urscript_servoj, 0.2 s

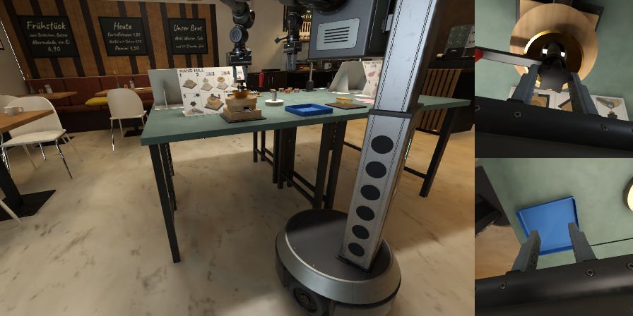R joints 125 30 -126 127 -59 15 -60, 436 -225 1031, 0 0 -100, 88 -48 0, 42. L joints 104 -3 -114 70 -71 21 132, 583 26 976, 0 0 -100, 52 85 0, 44. Torso joints 755. Base. Camera -248 892 1049, 65 -64 -40, -71 -70 -4
servoj([2.1832, 0.5211, -2.1918, 2.2083, -1.0352, 0.2562, -1.0506]) # right
rq_move(159) # right
servoj([1.8089, -0.0498, -1.9935, 1.2209, -1.2366, 0.3685, 2.3056]) # left
rq_move(153) # left
set_torso([0.755])
set_base([0.000, 0.000, 0.0000])

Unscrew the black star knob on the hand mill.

servoj([2.1827, 0.5210, -2.1917, 2.2104, -1.0348, 0.2541, -1.0487]) # right
servoj([1.7797, -0.0392, -1.9290, 1.2051, -1.2984, 0.3225, 2.7121]) # left
rq_move(176) # left
